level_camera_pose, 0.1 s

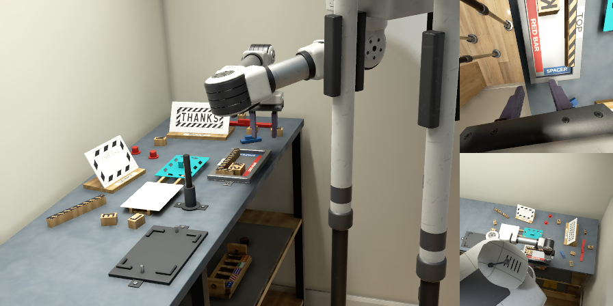R 61 609 1674, 0 100 -1, -97 0 24, 48. Base. Camera 681, -2 37 93, 100 6 0
R515652669500600499403500524048 B500500500

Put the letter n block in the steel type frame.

R521652684500600499402500518048
